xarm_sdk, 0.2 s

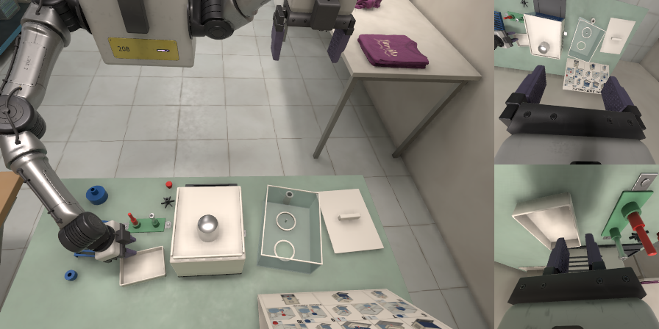R 631 -31 81, -7 34 -94, -98 -21 0, 30. L 477 391 637, 0 0 -100, 0 100 0, 94. Base. Camera 894 244 877, -58 10 -81, 6 99 8
right.set_servo_cartesian([631.1, -31.2, 81.3, -179.9, 20.1, -78.0])
right.set_gripper_position(270)
left.set_servo_cartesian([477.4, 390.7, 637.1, -180.0, 0.0, -180.0])
left.set_gripper_position(850)
base.move(0.0, 0.0, 0.0)

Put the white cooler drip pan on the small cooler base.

right.set_servo_cartesian([629.3, -22.4, 59.5, -179.8, 20.1, -78.4])
left.set_servo_cartesian([477.2, 391.1, 636.9, -180.0, 0.0, -180.0])
